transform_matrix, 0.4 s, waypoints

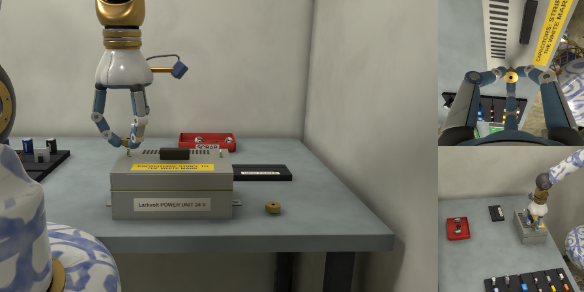R 410 31 114, 2 0 -100, -99 10 -2, 19, tips 0 -17 146, 15 9 146, -15 9 146. Base. Camera -151 -278 274, 93 25 -26, 26 -97 2
matrix: -0.102 -0.995 0.019 0.410 -0.995 0.102 -0.003 0.031 0.001 -0.020 -1.000 0.114; gripper: 0.019; thumb: 0.000 -0.017 0.146; index: 0.015 0.009 0.146; middle: -0.015 0.009 0.146
base: 0.000 0.000 0.000

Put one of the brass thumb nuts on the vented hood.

matrix: -0.101 -0.995 0.020 0.410 -0.995 0.101 -0.003 0.031 0.001 -0.020 -1.000 0.103; gripper: 0.004; thumb: 0.000 -0.004 0.140; index: 0.001 0.000 0.138; middle: 0.000 -0.001 0.138
